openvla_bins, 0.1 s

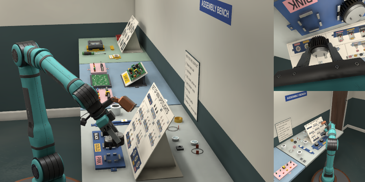R -82 195 1738, 56 77 29, -4 -33 94, 51. Base. Camera 858, -1 -95 -33

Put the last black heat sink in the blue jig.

124 135 128 127 123 126 99 128 128 128
